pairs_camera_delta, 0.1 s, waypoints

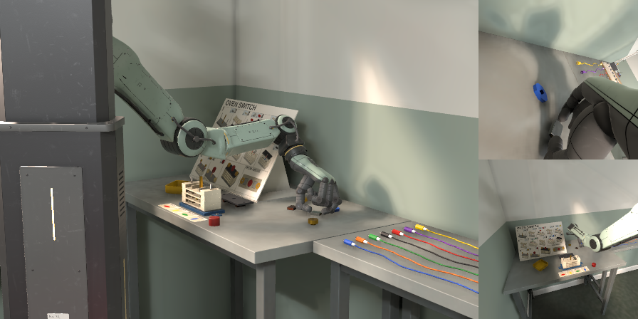R 212 152 2098, -12 99 -9, 86 6 -51, 16, tips 22 32 129, 23 80 131, 8 53 89, -13 49 80. Base. Camera 545, 0 -98 -19

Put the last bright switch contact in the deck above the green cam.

position x=+0 y=+0 z=+0 rotation rx=+0.0 ry=+0.5 rz=-0.2 grip=-5 thumb thumb_x=+0 thumb_y=+2 thumb_z=+0 index index_x=+0 index_y=-6 index_z=+0 middle middle_x=+0 middle_y=+0 middle_z=+0 ring ring_x=+0 ring_y=+0 ring_z=-1 | base forward=+0 left=+0 turn_left=+0.0
